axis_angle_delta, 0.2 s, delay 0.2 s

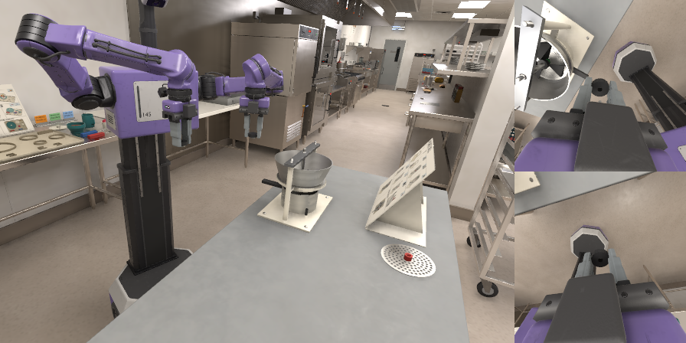R 454 -83 292, 0 0 -100, 32 -95 0, 31. L 492 165 291, 0 0 -100, -73 -69 0, 31. Base. Camera 1252 -482 567, -69 61 -38, 65 76 6

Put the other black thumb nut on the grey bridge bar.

right position: 0.0 0.0 0.0; rotation: -0.46 -0.80 -0.37 0.1; gripper: 2.0
left position: 0.0 0.0 0.0; rotation: -0.40 -0.91 -0.06 0.1; gripper: 2.1
base: 1.1 0.0 1.4
